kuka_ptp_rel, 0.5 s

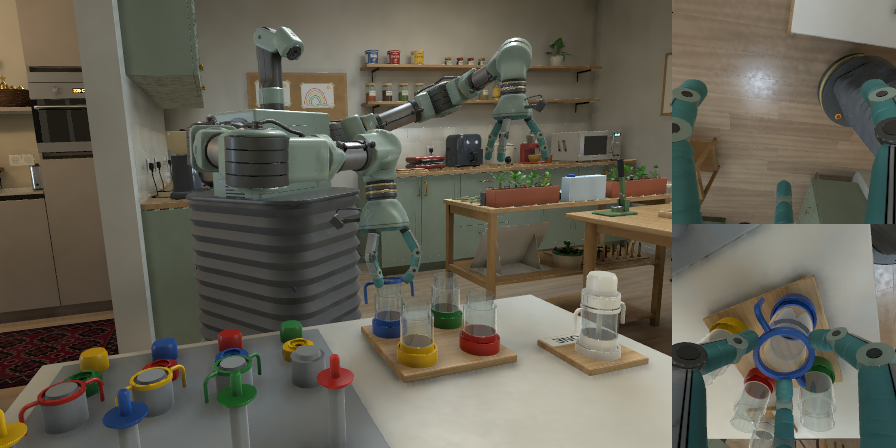R joints 85 32 -90 121 -143 118 138, 438 -132 125, 14 -11 -98, -1 99 -11, 52, tips 0 -35 146, 30 16 146, -29 17 146. L joints 117 47 -100 81 -120 129 -102, 526 340 336, 0 0 -100, 0 -100 0, 142, tips 0 82 147, 71 -41 147, -71 -41 147. Torso joints 322. Base. Camera 858 -842 373, -60 78 -17, 80 60 -4

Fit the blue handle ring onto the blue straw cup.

R: PTP_REL {A1 -3.57, A2 2.52, A3 4.45, A4 -5.29, A5 7.54, A6 -3.67, A7 -5.83}
R: GRIP(37.7)
